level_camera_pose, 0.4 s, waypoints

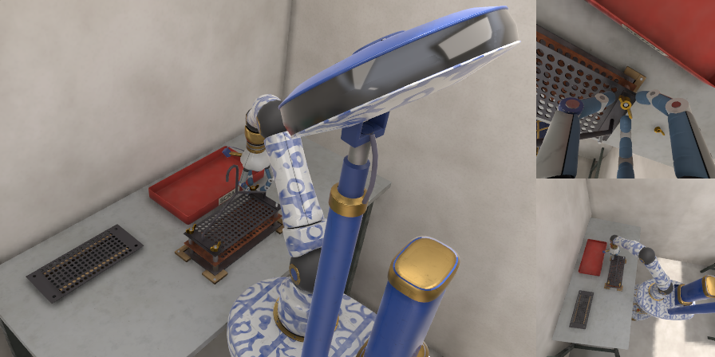R 23 1022 1265, 0 100 0, 66 0 75, 37, tips 0 -25 146, 22 13 146, -25 15 147. Base. Camera 1130, 4 61 79, 100 -7 0
R506755566500600500566500575037t500500500i500500500m500500500 B500500500

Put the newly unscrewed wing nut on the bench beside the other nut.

R506756567500600500566500575028t500504500i495497499m506496499
